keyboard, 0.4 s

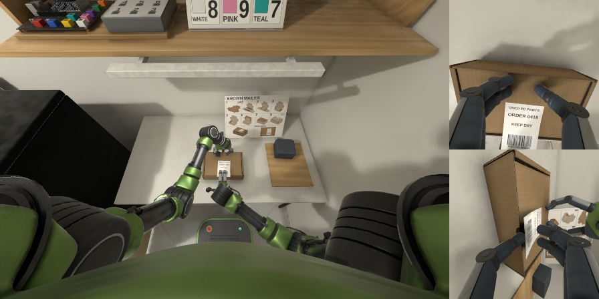R -9 824 293, -1 58 82, -3 -82 57, 18, tips 0 -6 145, 12 29 146, -12 28 146. L -9 828 448, -1 100 3, 100 1 1, 35, tips 0 25 145, 12 -26 147, -12 -27 147. Base. Head 0 60. Camera 925, 0 87 50, 100 0 0

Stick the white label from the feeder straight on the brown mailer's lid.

R> s2 L> z2 thumb 0 1 1 middle 0 1 0
